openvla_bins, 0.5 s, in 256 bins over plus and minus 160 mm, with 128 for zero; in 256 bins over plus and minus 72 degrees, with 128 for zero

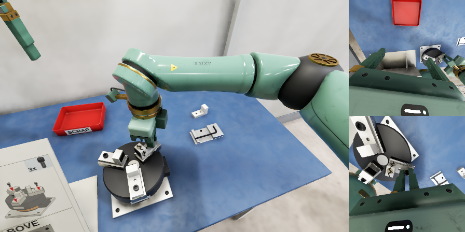R -63 67 443, 0 68 73, 17 -72 67, 11. L -346 -128 326, 0 68 73, 100 1 -1, 110. Base. Camera 510, 0 -68 -74

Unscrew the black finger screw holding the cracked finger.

128 128 129 128 87 84 1 128 128 128 128 128 128 255 128 128 128
